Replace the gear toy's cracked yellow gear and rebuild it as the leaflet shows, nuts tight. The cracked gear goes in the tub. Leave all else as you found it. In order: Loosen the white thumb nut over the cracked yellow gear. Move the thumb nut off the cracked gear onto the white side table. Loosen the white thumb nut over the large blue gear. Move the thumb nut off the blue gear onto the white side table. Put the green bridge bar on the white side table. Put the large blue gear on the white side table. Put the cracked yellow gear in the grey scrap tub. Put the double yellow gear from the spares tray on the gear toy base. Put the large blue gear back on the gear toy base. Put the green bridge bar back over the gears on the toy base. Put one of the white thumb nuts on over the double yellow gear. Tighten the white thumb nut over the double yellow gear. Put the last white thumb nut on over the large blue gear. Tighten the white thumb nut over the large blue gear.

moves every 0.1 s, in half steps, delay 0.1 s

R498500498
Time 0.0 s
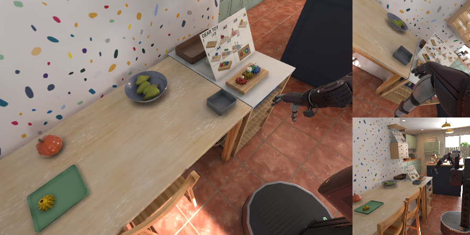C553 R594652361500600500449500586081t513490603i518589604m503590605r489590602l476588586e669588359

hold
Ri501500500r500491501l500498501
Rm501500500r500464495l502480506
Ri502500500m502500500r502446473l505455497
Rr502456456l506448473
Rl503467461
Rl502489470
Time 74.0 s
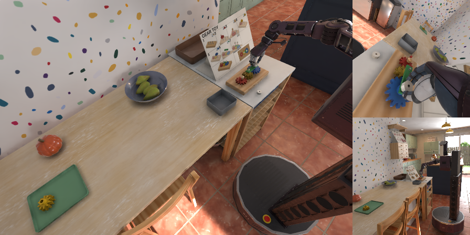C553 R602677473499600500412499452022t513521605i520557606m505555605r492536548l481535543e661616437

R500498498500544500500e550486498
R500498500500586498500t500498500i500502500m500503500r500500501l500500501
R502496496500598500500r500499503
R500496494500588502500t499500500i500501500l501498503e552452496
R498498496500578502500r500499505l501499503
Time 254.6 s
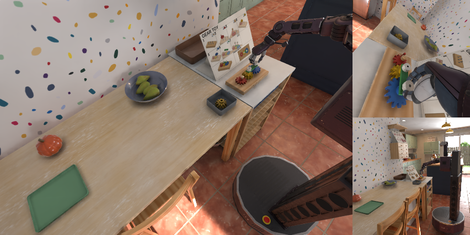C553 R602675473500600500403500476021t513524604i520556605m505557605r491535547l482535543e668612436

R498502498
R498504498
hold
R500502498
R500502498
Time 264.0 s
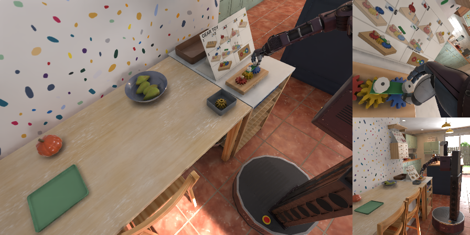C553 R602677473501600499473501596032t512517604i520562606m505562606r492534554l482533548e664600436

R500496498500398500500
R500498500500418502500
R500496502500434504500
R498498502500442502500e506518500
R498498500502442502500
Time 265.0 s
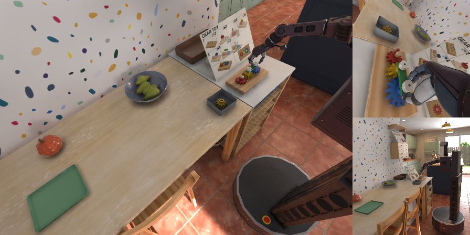C553 R602676473501600500400501491032t512517604i520562606m505562606r492534555l482533550e673612435

R498498496500430502500
hold
R502498498502494498500t500503499i500497499m500498499
R500498498502508498500t501510497i499494498m500495498r500500498l500500498
R500500498500550498500t502516495i499491497m500492496e554484498
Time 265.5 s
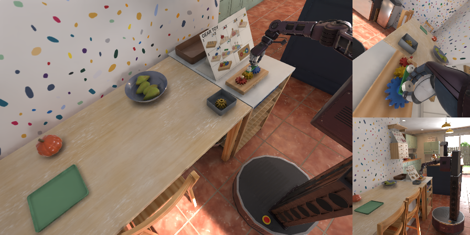C553 R602676473500600500412500453022t512522604i520557605m505556605r492534555l482533550e660617436

R500498500500588498500i499492498m500493497r500500497
R502498498500596502500t501510498i499494499m500496499l501500498
R500498498502588502500t501511497i499493498m500495498r500500498e550452496
R500498498502580502500t501512497i499492498m500494498r500500498l500500498
R500498498500574502500r500500498l500500498
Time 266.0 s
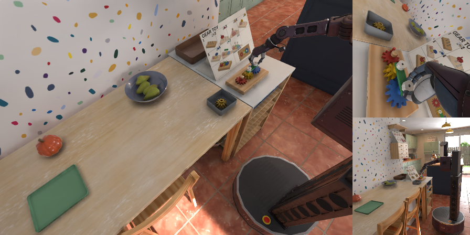C553 R602677473501600500402501519020t513523604i520556605m505555605r492534552l483533547e674610435

R500498496498566502500t501511497i498493498m500495498r500500498e502460500
R500498496498562500500t501510498i498494499m500496499r500500498l500500498e506494500
R498500496500570500500t501508499r499500498
R500498498500590500500i499495499l500501498
R500498498502606500500t502506499i499496499m500497499r500501499
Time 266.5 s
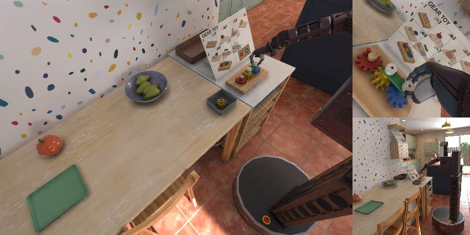C553 R602676473501600499430501571020t512523604i520556606m505556605r492534549l482533544e675604435

R498500498502614500500t502503499i499497499m500498499
R498500498500620500500t501502499r500502500e425512510
R498500498500622500500t501502499i500498499m500499499r500501501l500500501e397480510
R500500496500622498500t501504499i500498499m500499500r500500502l500500502e378458504
R500498498500620496500t502508498i500496499m500497499r500500501
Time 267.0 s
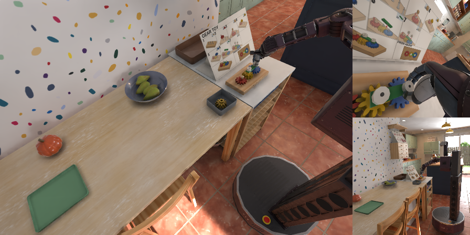C553 R602677473499600499522501598022t512522604i520556605m505556605r492535548l482534544e661606437

R500498498500606498500t502507499i499497500l501500500
R500498498500566498500t500501500i500499500m500499500r500500499l500500499e418466483
Rt500498500i500502500m500502500r500500499
R500496496500508498500t500496500i500504500m500504500e483486493
R500498496500490500500i500504500m500504500e494486498
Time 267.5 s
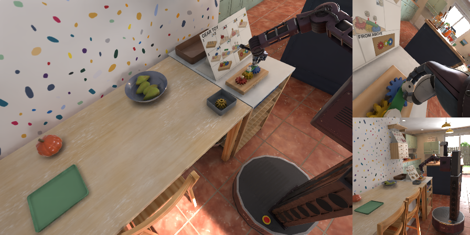C553 R602676473500600500573500568024t511520604i520556605m505556605r492535549l482534544e639598434

R498498498500446500500e529480506
R500500496500406498500t501499500i500502500m500502500r500500502l500500501e573484512
R502498496500386500500m500502500r500500503l501498502e610504515
R500500494498380500500r500499503l501498503e627536512
R500498496500382500500i500501500r500500502l500499504e629544502
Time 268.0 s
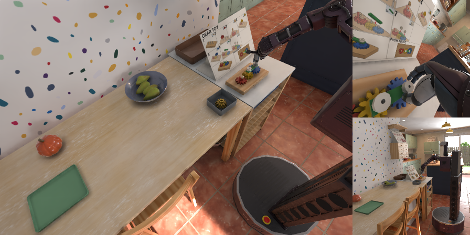C553 R602677473500600499519501598031t512518604i520561605m505561605r492535551l482533545e650595436

R500498500502384502500r500500502
R500498498500388502500e579516489
R500498498500394500500r500500502l500500501
R500498500500412502500l501500501
R500494502500430504500
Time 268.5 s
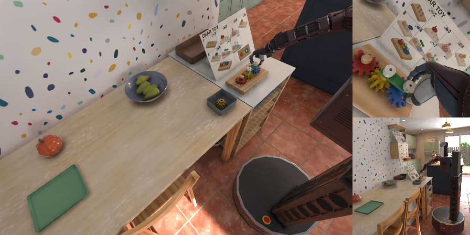C553 R602677472502600499430502571031t512517604i520561605m505561605r492535554l482533549e672601435

R498496502502442502500r500499501
R498498500502446500500e516538499
R500500498500438500500
R502500498500426500500r500500501
R500498498500418502500
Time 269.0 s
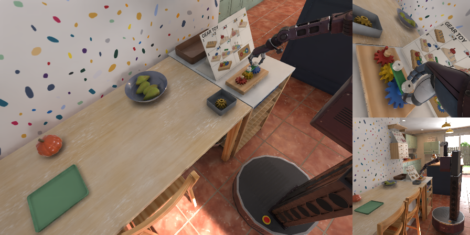C553 R602677473501600500403501525031t512517604i520561605m505561605r492534555l483533550e675605435

R498498498500406500500
R498498496500396500500t500503500i500497500m500497500
R498500494500420502500t500504500i500495500m500496500
R498500496500460502500t500504500m500496500
Rt500501500i500499500m500499500
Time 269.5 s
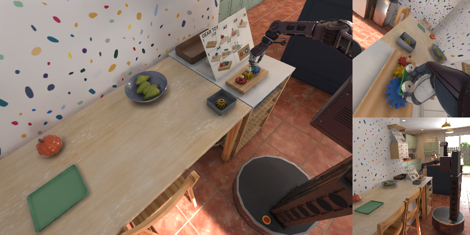C553 R601676473499600500411499454026t512520604i520558605m505558605r492534556l483533550e662617436

R502498498502500498500t501506499i499498499m500498499r500500499
R500498498502536498500t502517496i499493498m500493498r500500497l500500498
R500498498502580498500t503527490i498486496m499487495e580474493
R502498498500598500500t503526490
R500498498500590502500t502523491r499500498l501500498e558454493
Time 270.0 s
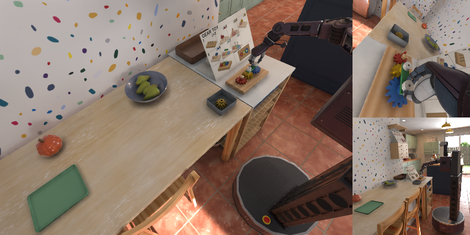C553 R602677473501600500401502485019t513524604i520556605m505556604r492534553l482533548e668615435

R498498498500582502500t502519494i499488497m500490497r499500498
R498498498500574502500t501516495i499491498m501492498r500500498l501500498
R498498498500568502500t501513496i499493498m501494498r500500498l500500498
R498498496498564500500t501509498i499495499m501496499r500500498e502478500
R498500496498566500500t501506498i499497499m500497499r500500498l500500498
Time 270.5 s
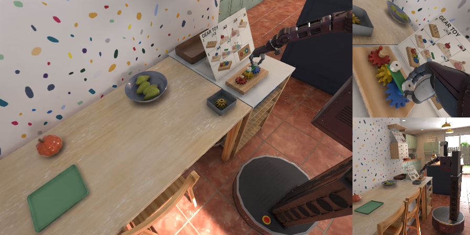C553 R602677473501600500413500549020t512524604i520556605m505556605r492534550l483533545e675603435

R500500498500582500500t502504499i499498499m500498499r500501498l500501499
R500498498502600500500t503502500i499499500m500499500r500501499
R498498498502616500500t503503499i499497499m500497499r500501501l500501501
R498500498500620500500t502508498i499495499m500495498r500501501
R498500498500620500500t502509498r500501499l500501500
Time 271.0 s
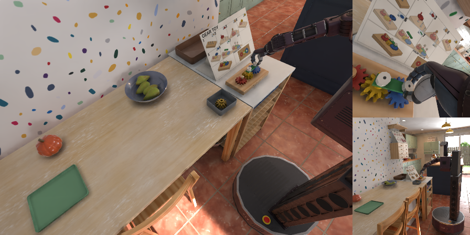C553 R602676473500600499475501597022t512522604i520556605m505556605r492535549l482534545e671606435

R500500498500620498500t502511497i499495499m500495498l500501499e386466507
R500500498500620498500t503513497i499495499
R500498498500616496500t502509498i499496499l500500499
R500498498500580498500t501504500i500499500m500499500e398458482
R500496498500536498500t500499500i500501500m500501500r500500501l500500501
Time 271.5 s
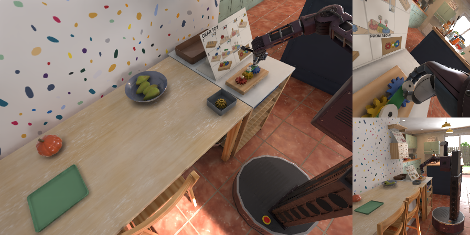C553 R601677473499600500567501574020t512523604i520555605m505556604r492535548l482535544e645601436

R500496498500512498500t500497500i500503500m500503500e477484492
Rt501497500i500505500m500504500
hold
Ri500502500
R500500496t501499500i500501500m500501500r500499502l500500501
Ri500501500m500501500r500498503l501498503
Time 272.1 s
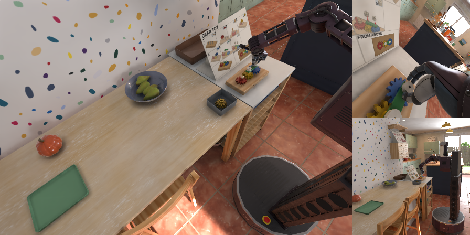C553 R602676473500600500574500567029t512519604i520560605m505560605r492535549l482535545e637597434

Rt501498500r500499502
R500498498500480500500i500501500r500500502l500500502
R500498498500436500500t500499500r500500502l500500502
R502500496500400500500e581484513
R500500494498384502500r500500502e614508515
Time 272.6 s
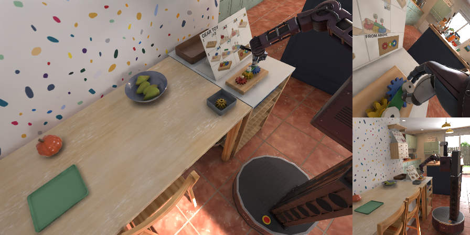C553 R602677473501600500560500580032t513517604i520561605m505561605r492534552l482534548e641595434

R498498496498382502500l500500501e631538509
R500496500500382502500r500500502e628542500
R502496500502384502500
R500496498502390502500e571510490
R500498498500396502500
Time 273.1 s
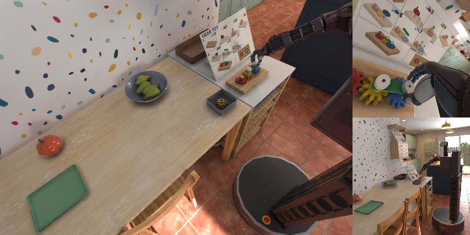C553 R602677473501600499465501594032t513517604i520561605m505561605r492534555l482533549e668601436

R500498500500416502500
R498496502502434502500
R498496502502444502500e508514499
R498498500502444500500
R500500500500434500500
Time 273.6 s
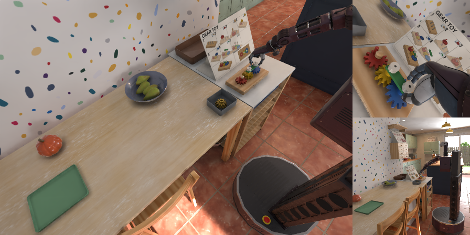C553 R601677473501600500413501548032t513517604i520561605m505561605r492534555l482533549e673600435

R502500498500424500500e500574498
R502498498500416502500
R500498496500404500500
R498498496500398500500t500505500i500495500m500496500
R496498496500428502500
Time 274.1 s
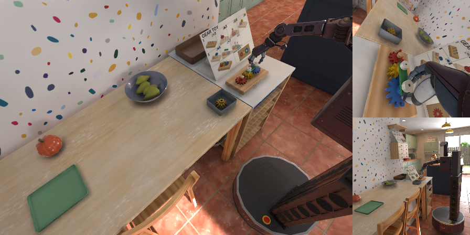C553 R602676473501600500401501483032t513517604i520561605m505561605r492534555l482533549e669615435

R498498496500468502500m500496500
R500498498502492500500t500503500i500499500m500499500
R500498498502506498500t501513497i499495499m500496499r500500498l500500499
R500500498502544498500t502520494i499491498m500492497l500500498e550484498
R500500498500586498500t502518494m500493497r500500497l501500498
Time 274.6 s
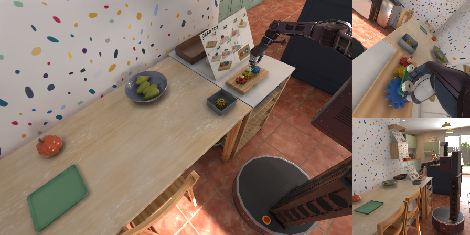C553 R602676473500600500411500454022t513522604i520557605m505557605r492534555l482533549e660617436

R500498498500596500500i499491498m499493498l501500498
R500498496500588502500r500500498l501500498e552454496
R498498496502580502500t502515496r500500498
R498498496500574502500t502513496i499493498m500495498r500500498l500500498
R498498496498564502500t502510498i499495499m500496499r500500498
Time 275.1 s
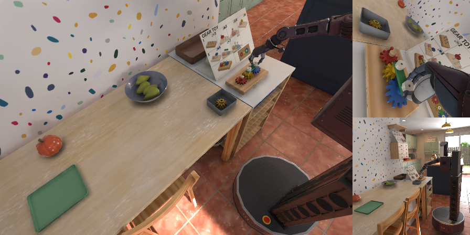C553 R602677473501600501403501525020t512523604i520556605m505555605r492534552l483533546e675607435

R498498496498560500500t502508498i499496499m501498499r499500498l500500498e504488500
R498500496498564500500t502506499i499497499m500498500r499501498
R500500498500584500500t502505499i500498499m500499500l500501499
R498498498502604500500t502504499l500501500
R498498498502616500500t502505499i499497499m500497499r500501501
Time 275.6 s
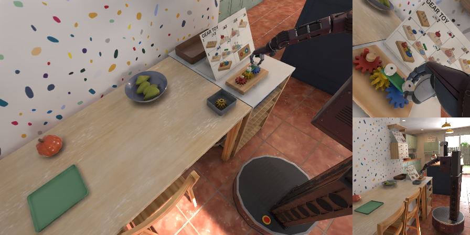C553 R602677472500600499433501574021t512523604i520556605m505556605r491534549l482534544e675604435

R498500500500620500500t503507499i499496499m500496499l500500501
R498500498500622498500t503510498i499495499m500495498r500501500l500501500e404498510
R498500498500622498500t503512497i499495499r500501498e382468508
R500500498500620496500l500500499
R500498498500614498500t502508498i500496499m500497499l500500499
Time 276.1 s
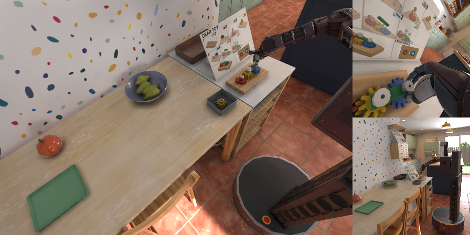C553 R602677473499600499528501596021t512522604i520555605m505556605r492536549l482535544e656605437

R500498498500576498500t501503500i500499500m500499500r500500501l500499500e404458482
Rt500499500i500501500m500501500l500500501
R500498498500510498500t500497500i500504500m500503500
R500498498500496500500t501496500i500505500m500504500e494492498
R500498498500456500500
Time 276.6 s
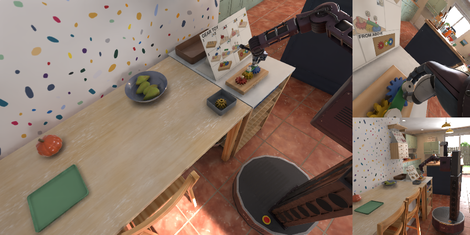C553 R602677473500600500573500568024t511520605i520557605m505557605r492536549l481535544e638598434

R500498496500412498500
R502498494498388498500m500501500r500499502l500500501e602502516
R500500494498384500500m500501500r500499504e626534514
R500498498500382502500i500501500m500501500r500500503l501498503e631550505
R500498500502382502500r500500503l501499503
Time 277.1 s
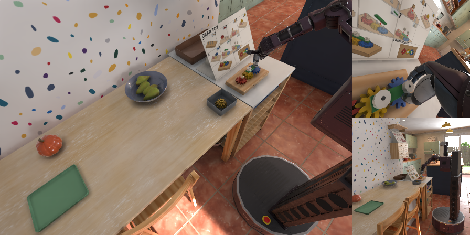C553 R601677472501600499512501599031t512517605i520561605m505560605r492535551l481535545e655597436

R500498498502386502500l500500502
R500498496500390502500l500500501e553502492
R500498498500408502500r500500501l500500501
R500496502500426502500
R500496504500440502500r500499501l500500501e504504500
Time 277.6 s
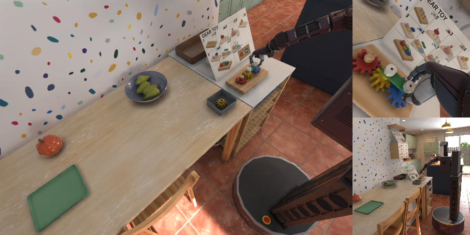C553 R602677472501600499426501568032t512517605i520562605m505561605r492535554l482534548e673600435

R498498502502444500500e516538499
R500500500502438500500
R502500498500428500500r500500501e506570496
R500498498500420500500
R500498496500408500500
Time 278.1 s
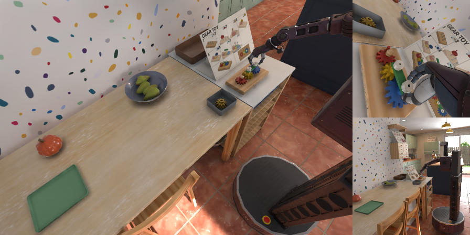C553 R602677473501600500402501519032t512517605i520562605m505561605r492534555l482534549e674609435

R498498496500394500500t501503500i500498500m500498500l501499501
R498500496500416502500t501506500i500496500m500496500
R498500496500456502500i500496500m500496500
Ri500496500m500496500
Rt500505499i500499500m500499500r500500499
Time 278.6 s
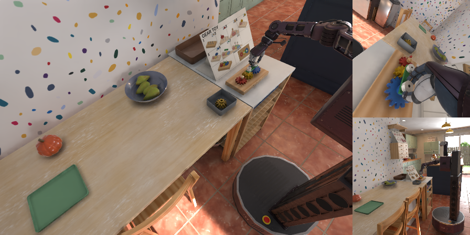C553 R601677473499600500412499453025t513521605i520558605m505558605r492534556l482533550e660617435

R500498498502532498500t501513496i499495499m500496498r500500497l500500498
R498498498502576498500t502519494i499492498m500492497e578476498
R500498496500596500500t502517495m500494498l501500498
R500496496500592502500i499491497m500493498r500500498l501500498e562458495
R498496496500582502500t502514496i499491498r500500498e534444497
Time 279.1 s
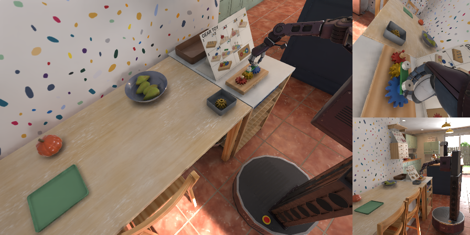C553 R602677473501600500400501492019t512525604i520557605m505556604r492534553l482533548e671614435

R498496496500574502500t503512496i499493498m500494498r500500498l500500498
R498496496500566502500t503511497i499494499m500496499r500500498l500500498
R498498496498562502500t503510498i499496499m500497499r500500498e502480500
R498498496498562500500t503509498r500500498l500500498e510512499
R498498496500578500500t503508498m500497499r500500498l500501498
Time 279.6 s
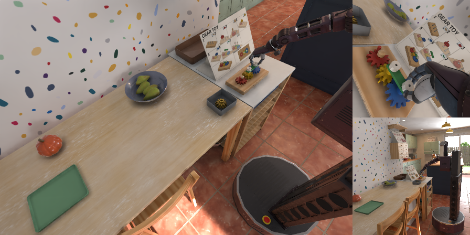C553 R602677473500600500414501552020t511524604i520557605m505556605r492534550l482533545e675602435

R498498498502598500500t504506498i500496499m500497499r500501498
R496498498502612500500t504506499
R496498500502618500500l500501500e433516512
R496498498500618498500t504509498r499501500e411500511
R498498498500620498500i499496499r499501499l500501500e390476507
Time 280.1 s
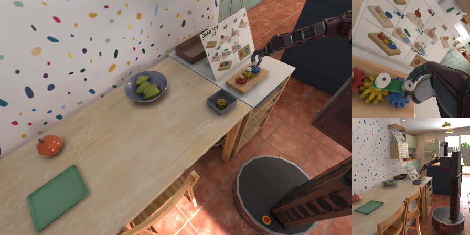C553 R602677473499600499481501598021t512523604i520557605m505556605r492535548l482534543e669608436

R498498498500620498500
R498500498500620496500t504508498i499497499
R498498500500588498500t502504500i500498500m500499500e388456483
R498494500502546498500t499499500i501500500m500501500r500500501
Rt500497500i500502500m500503500e473484492
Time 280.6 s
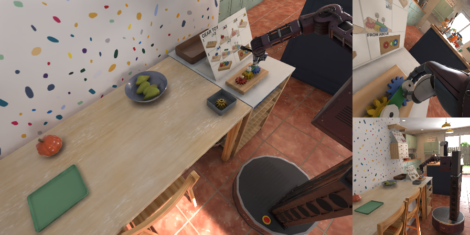C553 R602677472499600499569501572021t512523604i520557605m505556605r491536547l482535543e641599435

R500498500500504498500t501496500i500505500m500504500
R498498498i500504500
Ri500502500
Rt500498500l500499501
Rm500501500r500499503l500499503
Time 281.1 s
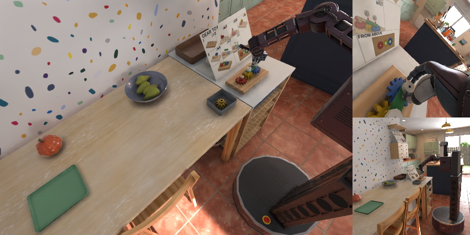C553 R601677473500600500574500567030t512518605i520561605m505560605r491535548l482535543e637597434

Rt500499500
R500498498500488500500i500501500m500501500
R500498498500446500500t501500500r500500502l500500501e533476505
R502498498500406500500l500500501e571478512
R502500496500386500500r500500502l500500501e610504515
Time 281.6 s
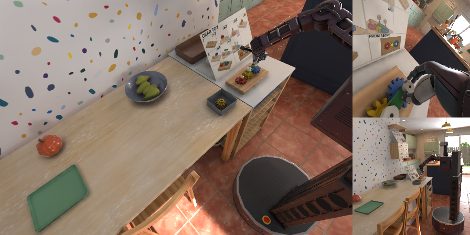C553 R601677473500600500556500583032t512517605i520562605m505561605r491534552l481534547e640596434

R500500496500382502500l500500501e631536511
R500498498500382502500r500500502l501500501e629546502
R500496500502382502500l501500501
R500496498500386500500l501500501e580512491
R500496498500392500500r500500501l500500501
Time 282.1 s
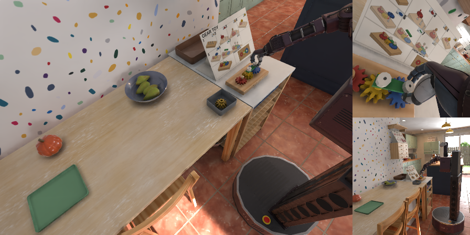C553 R602677473501600499459501591032t513517605i520562605m505561605r491534554l482534548e667601436

R500498500500412502500
R500500502500430504500
R498496502502442502500r500499501e508514499
R498498500502444500500
R502500498500436500500e518570495
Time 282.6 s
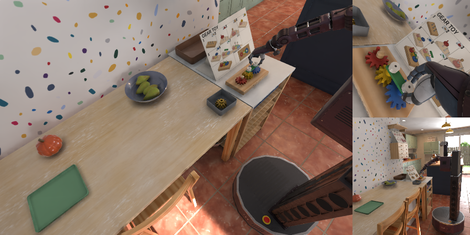C553 R601677473501600500411501545032t513517605i520562605m505561605r491534555l482534549e673600435

R502498498500426500500
R502500498500418500500
R498498498500404502500
R498500498500394502500t500505500i500496500m500496500l501499501
R498498496500424502500
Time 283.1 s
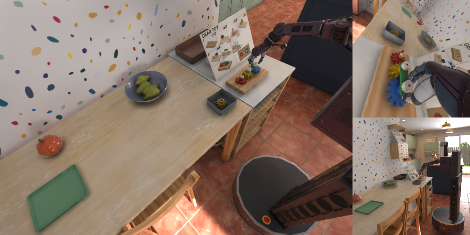C553 R602677473501600500403501476032t513517605i520562605m505561605r491534556l482534549e669614435

R498498494500466500500t500505500i500495500m500496500
R500498496502490498500i500499500m500499500
R500498498502502498500t501511497i499496499m500496499r500501498l500500499
R500498498502540498500t502518494i499493498m500493497r500500497l500500498e544486498
R500498500502584498500t502518494
